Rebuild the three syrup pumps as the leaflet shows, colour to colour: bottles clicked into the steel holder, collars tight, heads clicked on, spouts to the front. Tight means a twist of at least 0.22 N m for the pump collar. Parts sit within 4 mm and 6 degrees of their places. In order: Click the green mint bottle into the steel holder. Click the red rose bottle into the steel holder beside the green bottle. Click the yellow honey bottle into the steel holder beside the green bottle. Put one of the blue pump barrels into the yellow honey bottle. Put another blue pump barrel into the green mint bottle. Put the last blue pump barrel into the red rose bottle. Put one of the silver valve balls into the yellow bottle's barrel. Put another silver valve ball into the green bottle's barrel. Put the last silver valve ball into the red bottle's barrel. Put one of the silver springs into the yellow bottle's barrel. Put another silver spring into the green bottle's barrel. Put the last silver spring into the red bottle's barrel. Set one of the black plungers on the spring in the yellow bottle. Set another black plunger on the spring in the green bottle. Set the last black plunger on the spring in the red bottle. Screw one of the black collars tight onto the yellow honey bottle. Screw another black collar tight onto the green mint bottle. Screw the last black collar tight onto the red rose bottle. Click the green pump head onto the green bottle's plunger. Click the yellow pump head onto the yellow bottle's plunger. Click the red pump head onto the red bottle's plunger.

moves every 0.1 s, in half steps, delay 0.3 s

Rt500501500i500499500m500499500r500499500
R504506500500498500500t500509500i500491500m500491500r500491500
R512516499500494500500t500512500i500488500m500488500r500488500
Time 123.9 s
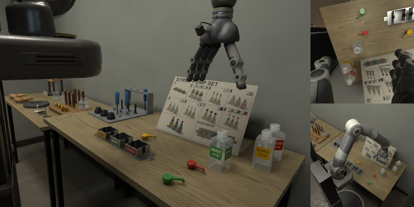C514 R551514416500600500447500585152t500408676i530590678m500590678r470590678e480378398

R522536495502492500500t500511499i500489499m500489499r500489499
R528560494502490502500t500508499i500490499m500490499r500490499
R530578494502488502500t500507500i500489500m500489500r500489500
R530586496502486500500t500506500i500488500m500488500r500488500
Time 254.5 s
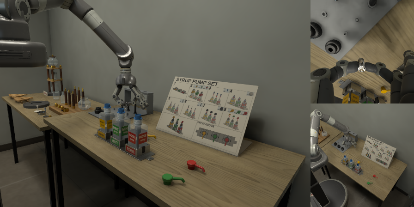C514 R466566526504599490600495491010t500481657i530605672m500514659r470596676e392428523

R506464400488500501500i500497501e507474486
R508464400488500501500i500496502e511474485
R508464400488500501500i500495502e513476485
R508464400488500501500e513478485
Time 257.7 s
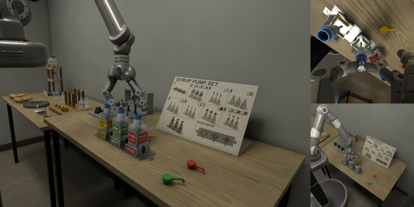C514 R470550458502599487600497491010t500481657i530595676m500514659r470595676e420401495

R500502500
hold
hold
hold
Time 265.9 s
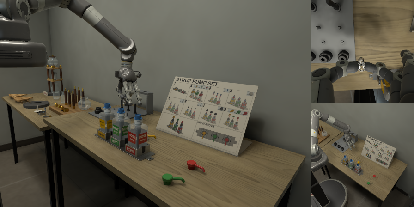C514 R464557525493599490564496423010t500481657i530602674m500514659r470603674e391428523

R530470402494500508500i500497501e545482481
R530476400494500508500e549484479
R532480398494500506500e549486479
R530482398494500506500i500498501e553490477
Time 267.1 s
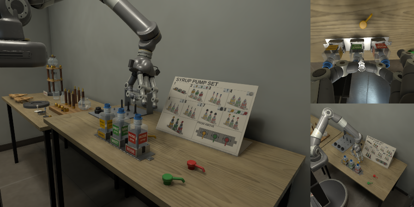C514 R484543457480596478565496424010t500481657i530595676m500514659r470603674e426419506

R515512451496500502500
R505514478
R502508494
R500500500500500500500
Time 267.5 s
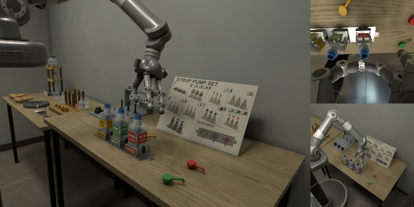C514 R490543440477594476565496424010t500481657i530595676m500514659r470603674e436422500

R500500500
hold
R500502502
R498506502
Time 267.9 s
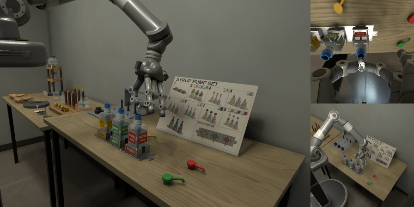C514 R490544439476594475565496424010t500481657i530595676m500514659r470603674e437423499

R498510502
R498512502
R500510500500500498500
R500508500
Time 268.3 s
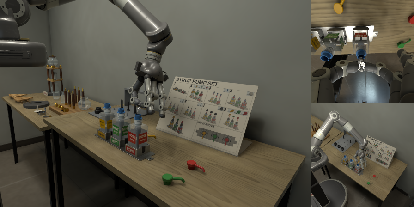C514 R490545439477594475565496424010t500481657i530595676m500514659r470603674e438423500

R502506500
R502504502
R502504502502500498500
R498504498506500494500
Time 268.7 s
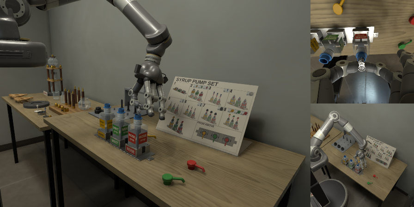C514 R490547440477594475565496424010t500481657i530595676m500514659r470603674e438424500

R494504496511500489500
R494506496515500483500e493466484
R494508496515500481500
R494508496513500481500
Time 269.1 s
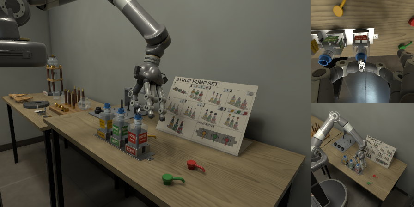C514 R489548440481596479565496424010t500481657i530595676m500514659r470603674e438421498

R494508496513500483500
R496506496511500487500
R498504496509500490500
hold
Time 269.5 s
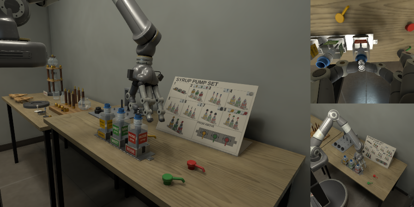C514 R489551439495599490564496424010t500481657i530595676m500514659r470603674e438414492

hold
hold
Rt500505498m500490495r500503498
Rt500501499m500498499r500501500
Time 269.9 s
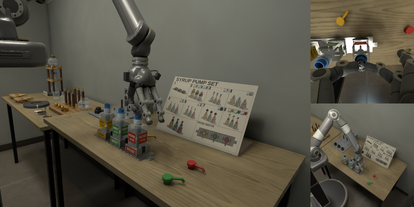C514 R488551439499600494564496423010t500481657i530595676m500514659r470603674e439411489

Rt500499500m500501500
Rt500498500m500502500
Rt500496500m500503500r500501500
Rt500494500i500505497m500507500r500503498
Rt500493500i500517491m500508500r500512492
Rt500496500i500523486r500513491
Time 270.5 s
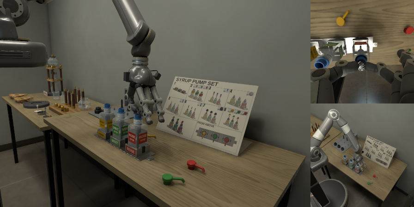C514 R488551439499600494564496423014t500479657i530595676m500517660r470603673e438411489

Ri500519488m500503500r500511493
R500498502t500501501i500513490m500500499r500511491
R499488510i500508493m500499500r500510492
R497482524500502500500i500505495
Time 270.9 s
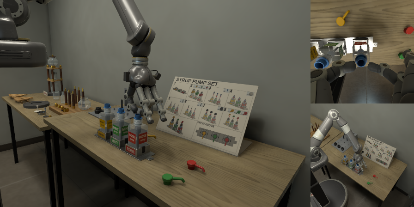C514 R488551439499600494564496423028t500473657i530613666m500524660r470613667e438411489

R493490554500504498500i500503497
R491502584500508498500r500502498
R488510600500510500500i500501499
R488514603500508500500
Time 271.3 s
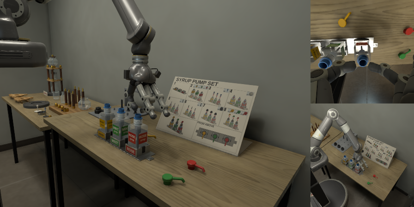C514 R488549442499600494563496423026t500474658i530623658m500524660r470623659e434409492

R490514602502508500500
R490516602502508500500
R490516602502508498500e451528547
R488516601500508498500
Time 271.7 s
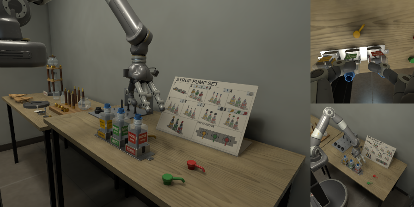C514 R486550462500600494559495419026t500474658i530624657m500523660r470623659e426411501

R488514603500510498500
R490514604502510498500
R490516602502508500500
R490516600502508500500
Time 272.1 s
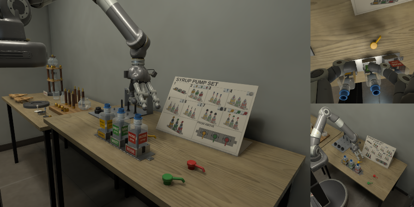C514 R483554487500600494552495415026t500474658i530624657m500523660r470623659e412419513

R488516601502508498500
R488514601502508498500
R490514604502508498500e466542526
R490514602502508500500e471546524
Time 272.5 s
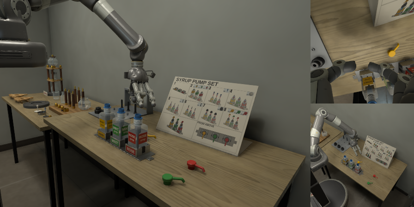C514 R481558510500600495546495411026t500474658i530624657m500523660r470623659e403427520

R490516602502510500500
R490516602502510498500
R490516602502508498500
R490516602502508498500
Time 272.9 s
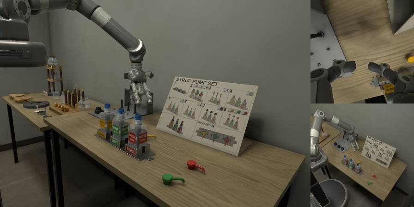C514 R478561533500600495540495408026t500474658i530624657m500523660r470623659e397437525

R490518598502508498500
R491520588502508498500
R495522560
R498522530504502500500
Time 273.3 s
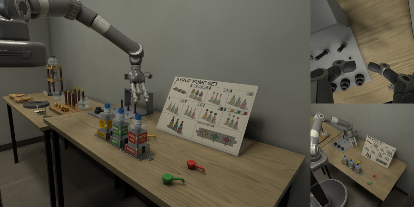C514 R475565555501600495533495406026t500474658i530624657m500523660r470623659e395447528

R499514510
hold
hold
R500500500500500500500
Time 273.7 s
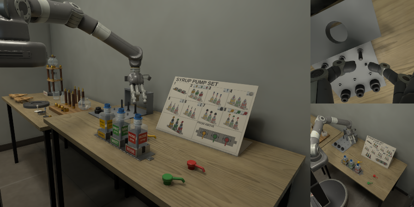C514 R474569567501600496530496405026t500474658i530624657m500523660r470623659e396454529

hold
hold
R502510498
R502522498
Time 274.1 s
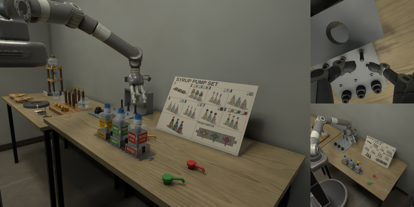C514 R474570567501600496530496405026t500474658i530624657m500523660r470623659e396454529

R502528498502500498500
R500528500e498524504
R500524500e498522502
R500520500
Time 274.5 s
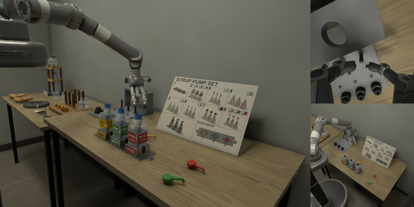C514 R474573566501600496530496405026t500474658i530624657m500523660r470623659e397456529

R500510500
R500504498
hold
hold
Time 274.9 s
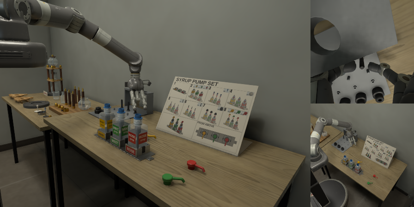C514 R474578567502600497530496405026t500474658i530624657m500523660r470623659e397460529

R500500500t500505500m500495500r500502498
hold
Rt500505500m500495500
Rt500504500m500495500
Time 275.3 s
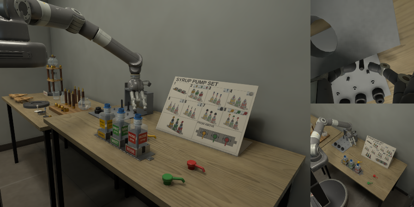C514 R475578566502600497530497405025t500475658i530624657m500523660r470623659e397460529

Rm500495500
Rt500503500m500495500
Rt500504499m500495500
Rt500504499m500495500
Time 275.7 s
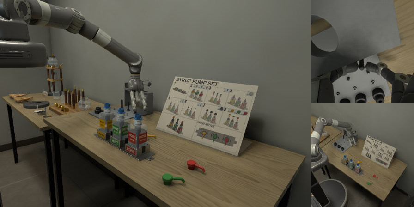C514 R474578567502600497530497405013t500480658i530624657m500516660r470622659e397460529

Rt500501499i500500501m500498499
Rt500502497i500498502m500495496r500499500
Rt500504496i500493506m500491494r500495504
Rt500505497i500493506r500493506
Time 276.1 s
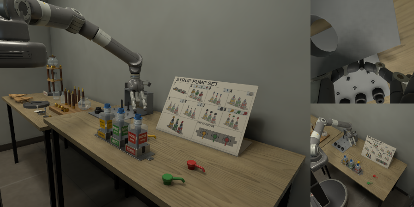C514 R474578567502600497530497405008t500482659i530625657m500513661r470622659e397460529

Rt500506498i500492506m500491496r500494505
Ri500492506r500495503
Ri500492506r500495503
Ri500492505
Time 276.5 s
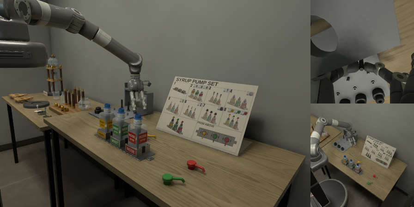C514 R474578567502600497530497405007t500482657i530618663m500512659r470614666e397460529

Ri500492505r500502499
R500490500i500492505
R500474500i500492505r500504497
R497462484500502502500i500492504
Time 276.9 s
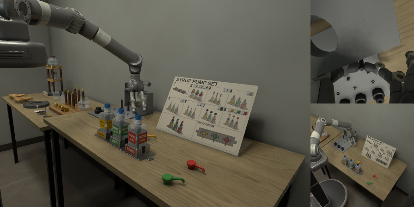C514 R474578567502600497530497405007t500482657i530607670m500512660r470604673e397460529

R489458455500502504500
R484460429498502506500
R481460415498504508500i500496501
R481460409497504510500
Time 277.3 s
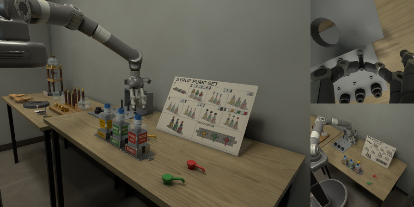C514 R473571562501600497529497404007t500482657i530598675m500512660r470602674e395452529

R479460407497504510500e493444488
R479462407496504508500e491450487
R479464409496504508500
R479464407495504510500
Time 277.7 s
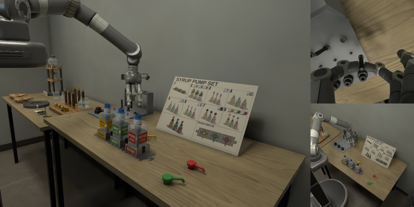C514 R469562543495600497526498403007t500482657i530594676m500512660r470602674e393438526

R479462405495504510500
R479462407495504510500
R479462409497502510500
R481462407498502508500
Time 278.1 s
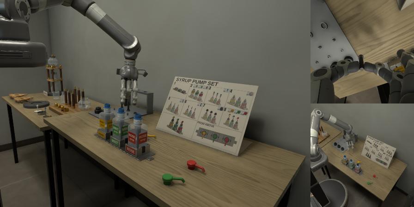C514 R465555525490599495524498403007t500482657i530594676m500512660r470602674e393429523

R481462407496504508500
R479462407495504510500
R479464407495504510500e515466475
R481466409495504510500e515472477
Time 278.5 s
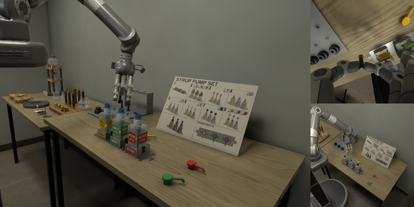C514 R460546502484598494521498402007t500482657i530594676m500512660r470602674e396414515

R483470413496504508500
R486482429496502506500
R491500455498502506500
R497508480
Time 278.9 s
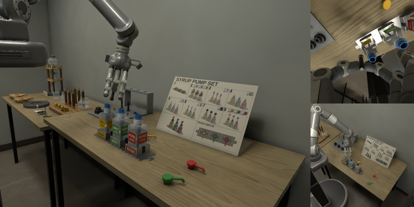C514 R455538482478597493518497402007t500482657i530594676m500512660r470602674e399407509

R500506494
hold
hold
hold
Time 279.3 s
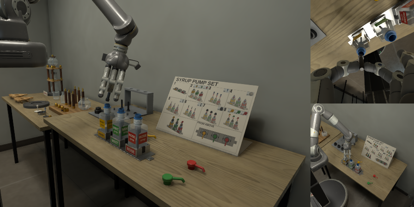C514 R454539476475597492518497402007t500482657i530594676m500512660r470602674e402406508

R500502500498500500500
R500506502
R500510502498498498500
R500512502
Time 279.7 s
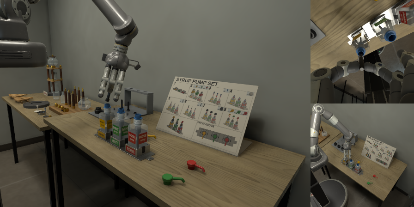C514 R454539476475596491518496402007t500482657i530594676m500512660r470602674e402407508

R500510500
R500508500
R502506500
R502504500500502498500
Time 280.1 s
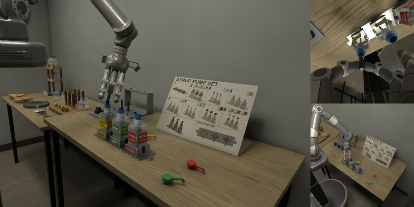C514 R454541476476597490518495402007t500482657i530594676m500512660r470602674e402408510

R500502500500500496500t500504498m500490495
R494502500503500490500
R490504499503500482500
R488504497503500478500
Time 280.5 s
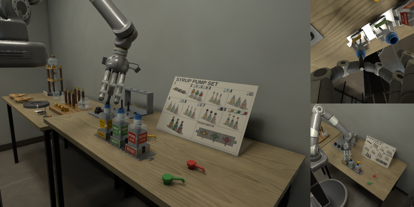C514 R454542476477597490518495402007t500482657i530594676m500512660r470602674e402409510

R488506497503500478500
R492508498503500480500
R494508498503500484500
R494508500503500488500
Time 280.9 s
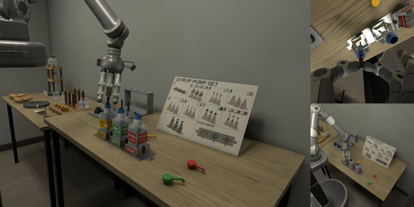C514 R452543476492599493517495402007t500482658i530594676m500512659r470602674e394405509

R496510500500500492500
R498510498
R500510500500500498500
R500508500
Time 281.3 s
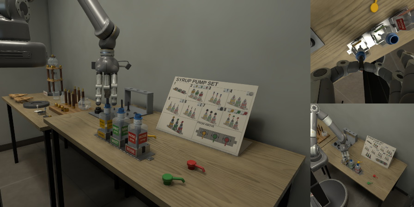C514 R451545475501600495517495402007t500482658i530594676m500512659r470602674e390404509

R500508500
hold
hold
hold
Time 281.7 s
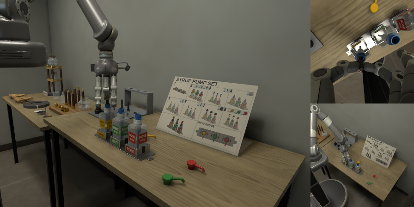C514 R451547475502600495517495402007t500482658i530594676m500512659r470602674e391405510

Rm500492495r500506497
Rt500502499m500496498r500502499
R500498500500498500500t500499500m500501500r500499500
Rt500498500m500502500
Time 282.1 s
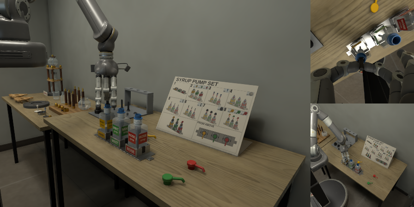C514 R451548476502600495517495402007t500482658i530594676m500512659r470603674e391405510

Rt500497500m500503500r500498501
Rt500496500m500503500
Rt500492500i500512494m500509500r500510494
Rt500495500i500517491r500515490
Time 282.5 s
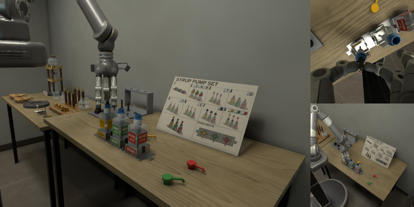C514 R451547476502600495517495402011t500480658i530594676m500515660r470601674e391405510

Ri500521488r500512492
Ri500514491r500508494
R500498500i500511492r500506495
R500482498i500509493r500506495
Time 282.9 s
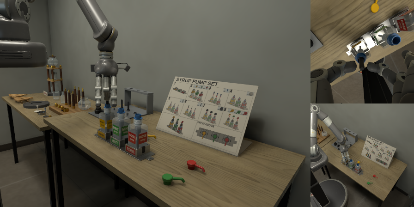C514 R451547476502600495517495402024t500474658i530606670m500522660r470612667e391405510

R500464504
R501452526i500505496r500505496e455480489
R505452552500498500500r500505496
R509472581r500504496
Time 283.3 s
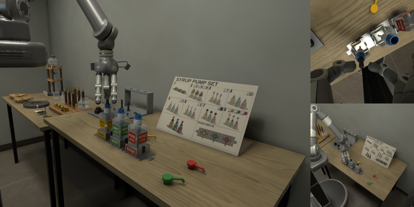C514 R451543476502600495517495402026t500474658i530622659m500523660r470619662e389402508

R513494597500496502500r500503497
R512506605r500503497
R512510605500496500500r500505496
R510512601
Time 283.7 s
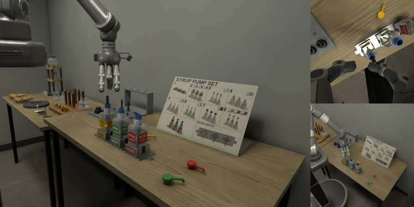C514 R453537492502600495519495402026t500474658i530624657m500523660r470621660e379403509

R510514601502496500500r500503497
R512518601
R512524601502496500500e498550530
R510528599502496500500e502554530
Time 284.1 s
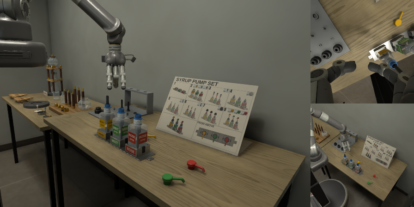C514 R455539515502600495522494403026t500474658i530624657m500523660r470625657e375412515

R509532597502496500500e509552527
R511536595502496500500e513554525
R513540595504496500500e517556523
R513544593
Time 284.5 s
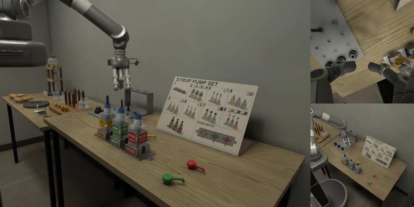C514 R457545537501600494524494403026t500474658i530624657m500523660r470625656e375423522

R511544591502496500500
R511546591
R511546591504496498500
R511546587504496498500
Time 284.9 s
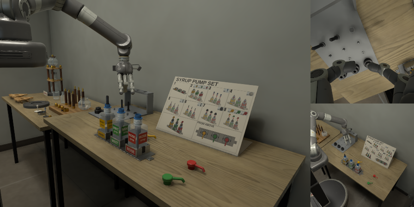C514 R459555558501600494527494404026t500474658i530624657m500523660r470625656e380437527

R510544579
R509540553
R507532526504498500500
R503516510
